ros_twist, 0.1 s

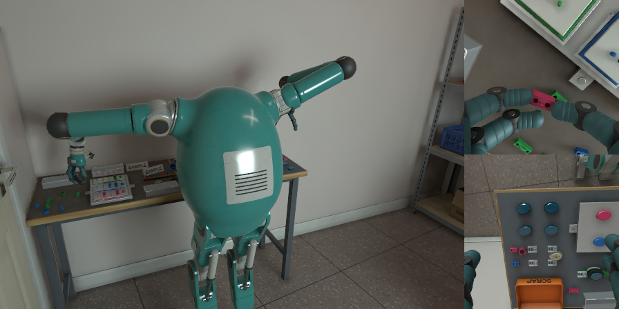R 251 -422 220, 0 -1 -100, 0 100 -1, 126, tips 0 -75 146, 12 74 147, -12 74 147. L 384 557 42, -2 13 -99, -84 -54 -6, 11, tips 0 17 129, 12 -17 131, -12 -5 130. Base. Camera -1087 456 722, 85 -38 -38, -40 -92 1

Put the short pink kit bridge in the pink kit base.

right_twist: {linear: {x: 0.000, y: 0.000, z: 0.000}, angular: {x: 0.00, y: 0.00, z: 0.00}}
right_gripper: {position: 0.126}
right_thumb: {thumb_x: 0.000, thumb_y: 0.000, thumb_z: 0.000}
right_index: {index_x: 0.000, index_y: 0.000, index_z: 0.000}
right_middle: {middle_x: 0.000, middle_y: 0.000, middle_z: 0.000}
left_twist: {linear: {x: -0.195, y: -0.112, z: 0.036}, angular: {x: 0.01, y: 0.00, z: -0.39}}
left_gripper: {position: 0.000}
left_thumb: {thumb_x: 0.000, thumb_y: 0.000, thumb_z: 0.000}
left_index: {index_x: 0.000, index_y: 0.000, index_z: 0.000}
left_middle: {middle_x: 0.000, middle_y: 0.000, middle_z: 0.000}
cmd_vel: {linear: {x: 0.000, y: 0.000}, angular: {z: 0.00}}
